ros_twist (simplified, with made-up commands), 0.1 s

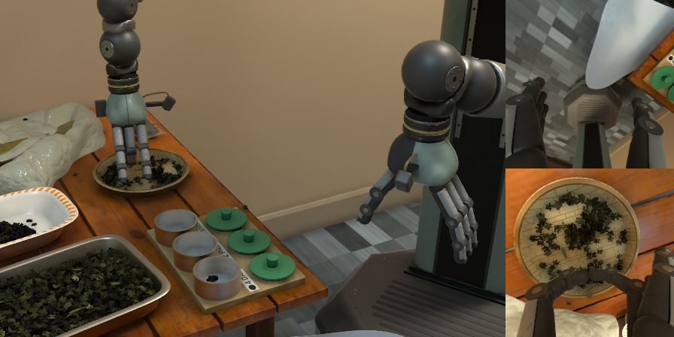R 349 -572 43, 9 10 -99, 69 71 13, 0, tips 0 -10 129, 23 95 135, 0 7 131, -23 92 137. L 474 58 163, 0 0 -100, 0 -100 0, 126, tips 0 76 145, 23 -74 147, 0 -74 147, -23 -74 147. Base. Camera 1357 344 724, -75 -47 -46, -53 85 0

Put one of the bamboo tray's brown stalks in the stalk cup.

right_twist: {linear: {x: -0.003, y: 0.009, z: 0.006}, angular: {x: 0.00, y: 0.00, z: 0.00}}
right_gripper: {position: 0.000}
right_thumb: {thumb_x: 0.000, thumb_y: 0.000, thumb_z: 0.000}
right_index: {index_x: 0.000, index_y: 0.000, index_z: 0.000}
right_middle: {middle_x: 0.000, middle_y: 0.000, middle_z: 0.000}
right_ring: {ring_x: 0.000, ring_y: 0.000, ring_z: 0.000}
left_twist: {linear: {x: 0.000, y: 0.000, z: 0.000}, angular: {x: 0.00, y: 0.00, z: 0.00}}
left_gripper: {position: 0.126}
left_thumb: {thumb_x: 0.000, thumb_y: 0.000, thumb_z: 0.000}
left_index: {index_x: 0.000, index_y: 0.000, index_z: 0.000}
left_middle: {middle_x: 0.000, middle_y: 0.000, middle_z: 0.000}
left_ring: {ring_x: 0.000, ring_y: 0.000, ring_z: 0.000}
cmd_vel: {linear: {x: 0.000, y: 0.000}, angular: {z: 0.00}}
